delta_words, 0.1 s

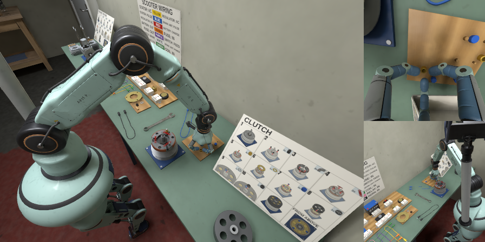R 85 710 475, 0 100 1, 96 0 27, 20, tips 0 -18 133, 16 9 133, -16 9 133. Base. Camera 736, -1 73 68, 100 2 0

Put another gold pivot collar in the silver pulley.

R right 1 down 11 cw 1 close 1t500500500i500500500m500500500 B500500500
